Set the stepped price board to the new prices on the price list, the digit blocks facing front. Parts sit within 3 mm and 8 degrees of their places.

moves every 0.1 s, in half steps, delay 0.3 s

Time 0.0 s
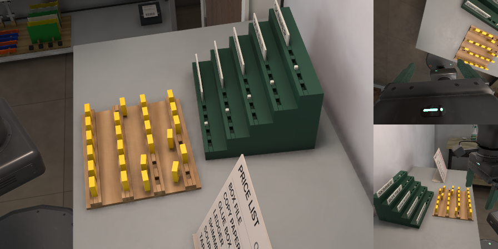C545 R427644529500600500556500417110e358569470

hold
R500494500
R500480500e500482500
R499464497e500464500
R499454497e498456499
R498452499e500458500
R500454500e500458500
R500458500e500458500
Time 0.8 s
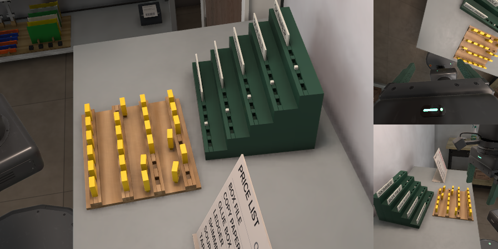C545 R427638529500600500556500417110e358565470

R500464500e500458500
R500476500e501464503
hold
hold
hold
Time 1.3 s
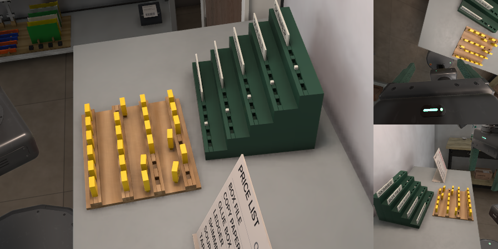C545 R427626530500600500556500417110e358553470

hold
hold
R508512490500498500460
R520528479500496500460
R531544472500490500460
R535554465500484500500
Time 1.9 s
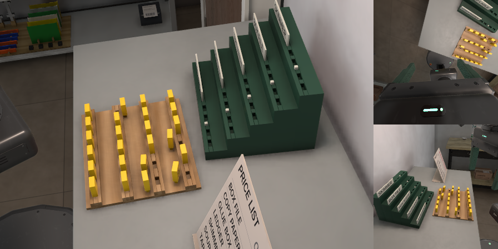C545 R427626530500600500556500417110e358551470

R543564460500476500460
R548572453500466500460
R553580450501460498475
R556584447501456498500
R559588446498454499500
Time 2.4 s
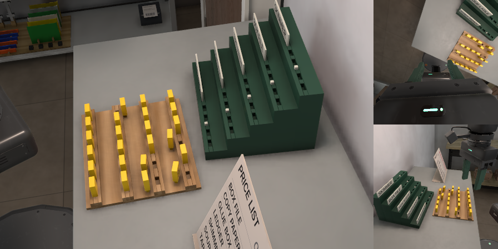C545 R436639522500600500566500425052e363551473

R559590444498454499500
R559592444501454498500
R559592444501454498500
R556590447499454497500
R553588450499456497500
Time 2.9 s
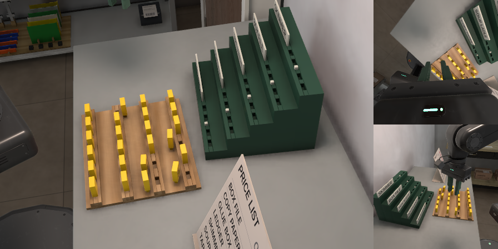C545 R452663507499600500591501458027e379554481

R550584454501458498500
R546580459501462498500
R538572464498472499500
R529564470498480499500
R520552479501488498500
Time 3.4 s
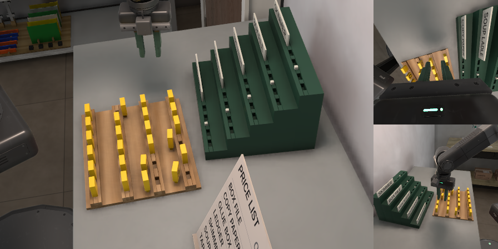C545 R467688493500600501600500500027e403563485

R511542487
R504530493
R501518498
hold
hold
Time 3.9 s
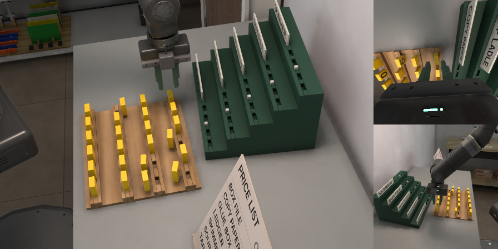C545 R475705486500600501599500517027e418573486

hold
R498498499500498500500
R498500499
R497508501
R497518503
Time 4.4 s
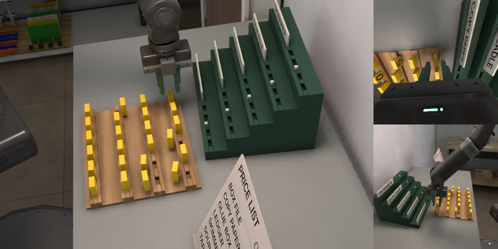C545 R475707486500600500599500516027e420574486

R497524501
R498524499
R498520499
R498512499
R497506501
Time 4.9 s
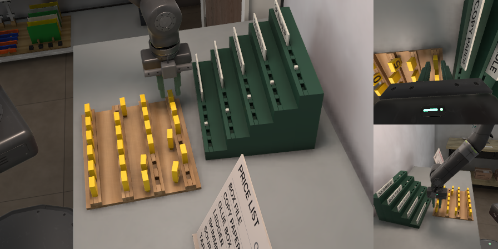C545 R475711486500600500599500517027e423576487

hold
hold
R498498499500500500474
hold
hold
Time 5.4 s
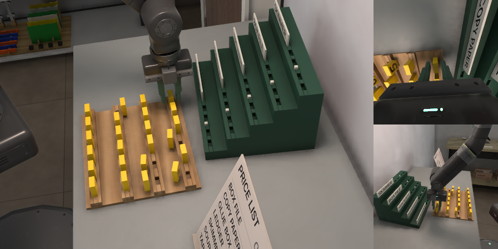C545 R475714486500600500599500517027e425578487

hold
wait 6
R498496499
R498484499
R500470500
R505466498
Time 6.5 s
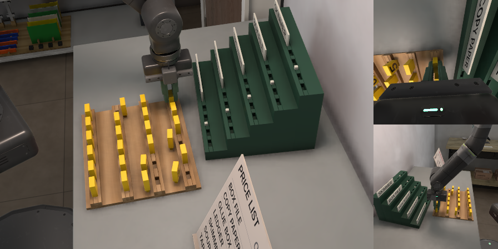C545 R475714486500600500599500517011e425578487

R513468494
R532474488500504500500
R549478479500510500500
R560484472500514500500
R563490471498512499500
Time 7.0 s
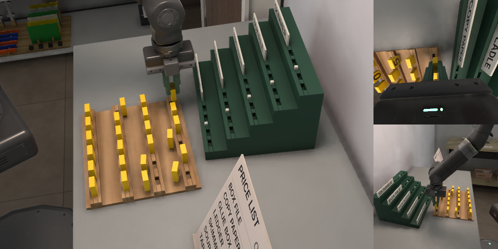C545 R478707485500600500599500517011e421575486

R553498480498506499500
R540506488
R520512496501500498500
R504514499
R498508499
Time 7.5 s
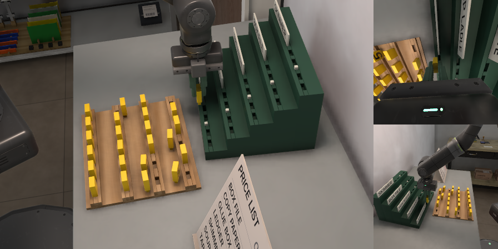C545 R494705479499600500600501508011e428580482

hold
hold
R497498501
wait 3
R495496502
hold
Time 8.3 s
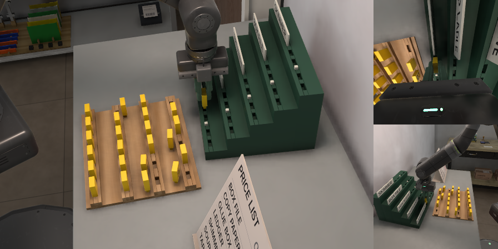C545 R496707478500600500600500508011e431582482

hold
hold
R498506499
R498512499
R498516499
R498518499
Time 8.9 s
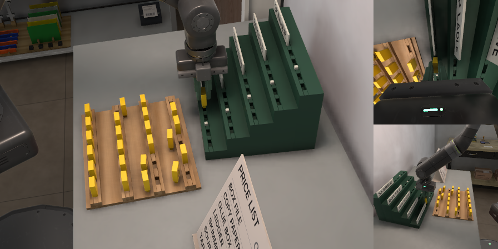C545 R495707478500600500600500508011e430582482

R498516499
R496512501500500500515
R496508501
hold
hold
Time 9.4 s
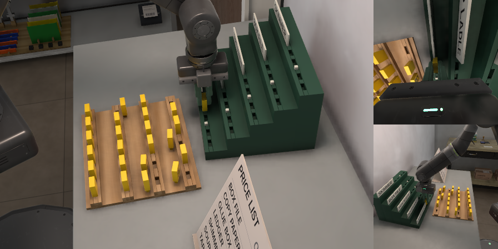C545 R496712478500600500600500508011e433584482

hold
hold
R498482499
R498468499
R494464498
R487468495
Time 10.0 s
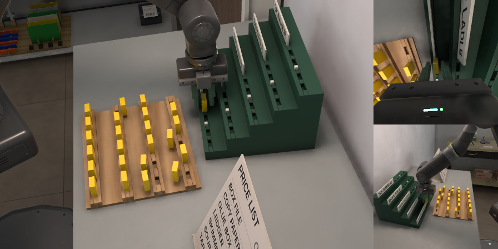C545 R495713478500600500600500508026e433585482

R471474486
R455478476
R441484469500496500500
R429490465500494500500
R422496461500492500500
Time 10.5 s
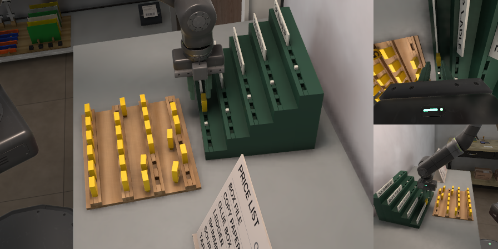C545 R492705477500600500600500508026e428579481

R421500458500492500500
R426504462500492500500
R435508467499494502500
R450512474499496502500
R466514482
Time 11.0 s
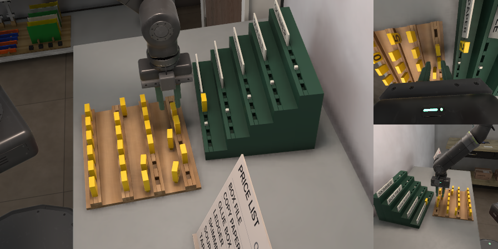C545 R474703466500600501599500514026e418571475

R482514492
R492512499
R497508501
hold
hold
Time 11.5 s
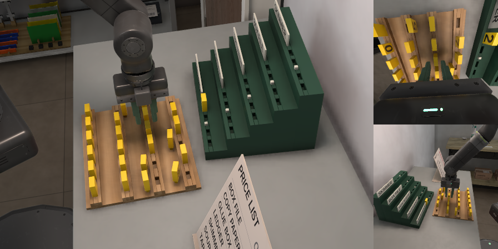C545 R462706460500600501599500517026e415569472

hold
R500508500
R500518500500498500500
R497522501
R497522501
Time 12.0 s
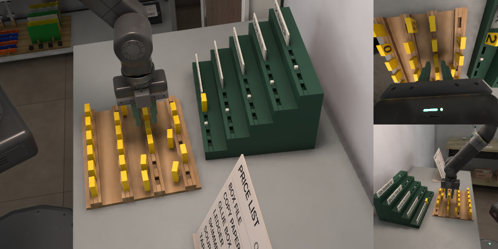C545 R462708460500600500599500517026e416569472

R497518501
R498512499
R498506499
hold
hold
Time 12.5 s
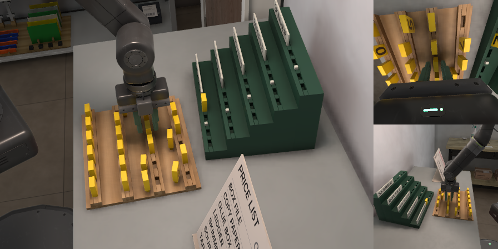C545 R462714460499600500598501518026e421573473

R497498501501500498474
hold
hold
hold
hold
hold
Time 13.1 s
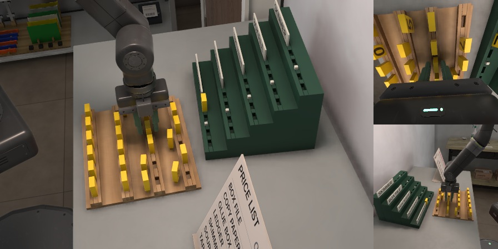C545 R462714460500600501598500518026e422573473

R497496501
R497484501
R498470499
R504456501
R515448505
R536446512498502499500
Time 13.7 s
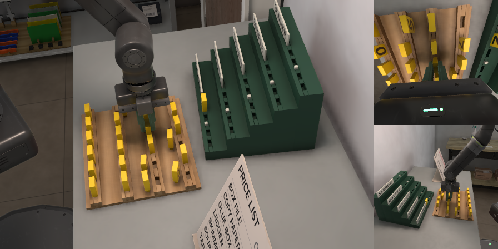C545 R462712460500600501598500518011e420572473

R557452519499506502500
R576466524500510500500
R588484526500512500500
R588504526500510500500
R583520524501506498500
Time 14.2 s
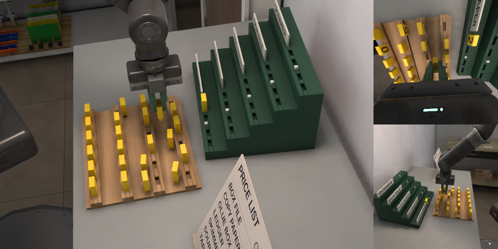C545 R472699463500600500599500515011e414568473

R565532520501504498500
R544534513
R521528505
R506520502
R497510501
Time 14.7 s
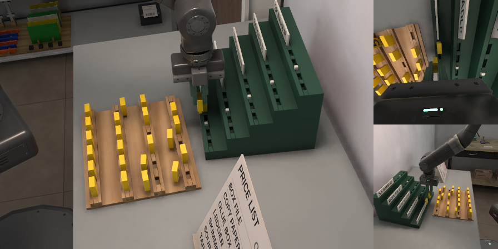C545 R494703470499600500600501508011e428579477

hold
hold
hold
R497504501
R499510502
R499516502
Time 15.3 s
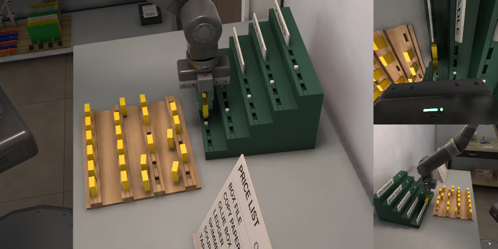C545 R496707470500600500600500508011e432582477

R498518499
R496516501
R497512501500500500515
R497508501
hold
